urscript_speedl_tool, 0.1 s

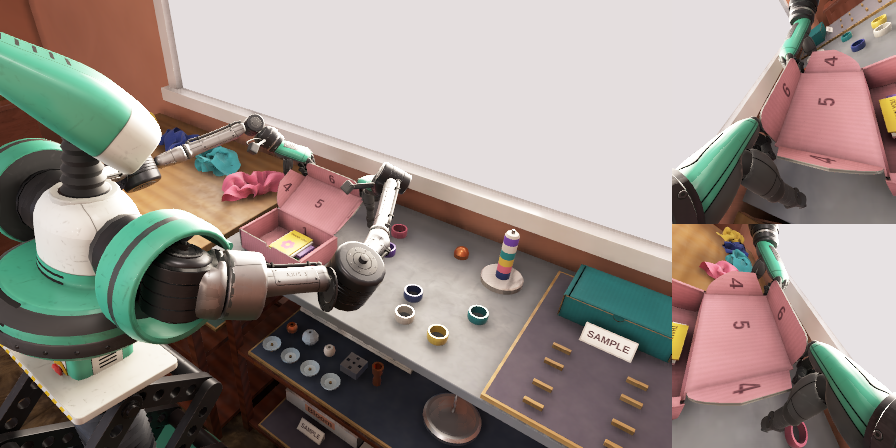R 79 703 1107, -5 98 20, -26 -21 94, 61, tips 16 -5 125, 15 99 125, 6 44 75, -10 40 66, -21 39 59. L -83 704 1245, 22 97 -3, -97 22 11, 61, tips 15 5 125, 15 -98 125, 6 -44 75, -10 -40 67, -21 -39 59. Base. Camera 1590, 0 56 83, 100 0 0

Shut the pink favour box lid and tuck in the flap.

speedl(in_tool([0.052, -0.018, -0.080, 0.00, 0.00, 0.00]), a=5) # right
rq_move(94) # right
set_thumb([0.000, 0.000, 0.000]) # right
set_index([0.000, 0.000, 0.000]) # right
set_middle([0.000, 0.000, 0.000]) # right
set_ring([0.000, 0.000, 0.000]) # right
set_little([0.000, 0.000, 0.000]) # right
speedl(in_tool([0.056, 0.012, -0.074, 0.00, 0.00, 0.00]), a=5) # left
rq_move(95) # left
set_thumb([0.000, 0.000, 0.000]) # left
set_index([0.000, 0.000, 0.000]) # left
set_middle([0.000, 0.000, 0.000]) # left
set_ring([0.000, 0.000, 0.000]) # left
set_little([0.000, 0.000, 0.000]) # left
set_base([0.000, 0.000, 0.00])
